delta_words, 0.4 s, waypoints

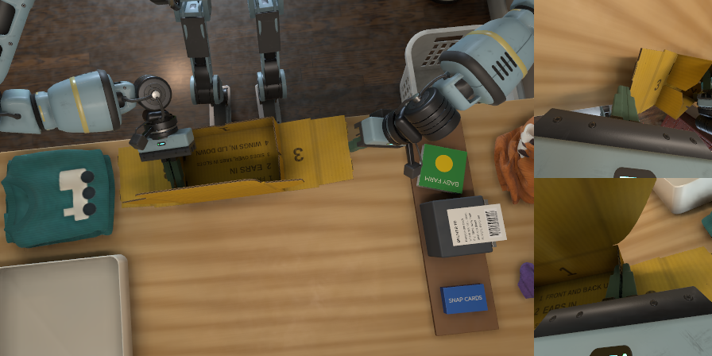R -193 894 117, 18 50 -85, -98 18 -10, 2. L 188 862 200, -48 88 -7, -87 -48 -8, 0. Base. Camera 942, 0 99 15, 100 0 0

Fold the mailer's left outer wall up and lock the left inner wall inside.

R right 6 down 7 away 2 tipnear 1 ccw 1 tipleft 7 close 2 L left 20 up 31 near 2 tipaway 0 open 11 B500500499
